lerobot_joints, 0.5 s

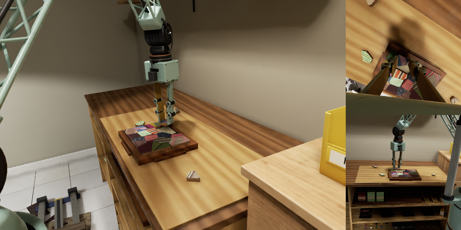R joints -42 36 106 0 38 20, 584 497 879, 0 0 -100, 37 -93 0, 40. Torso joints 35. Base. Camera 234 -412 1230, 37 87 -33, 91 -41 -7
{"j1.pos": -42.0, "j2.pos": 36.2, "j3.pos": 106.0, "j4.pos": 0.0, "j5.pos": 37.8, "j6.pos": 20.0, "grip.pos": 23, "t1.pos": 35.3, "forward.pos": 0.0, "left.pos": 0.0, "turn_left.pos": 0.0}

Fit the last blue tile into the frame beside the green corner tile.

{"j1.pos": -41.9, "j2.pos": 36.8, "j3.pos": 106.2, "j4.pos": -0.1, "j5.pos": 37.1, "j6.pos": 20.1, "grip.pos": 18, "t1.pos": 35.3, "forward.pos": 0.0, "left.pos": 0.0, "turn_left.pos": 0.0}
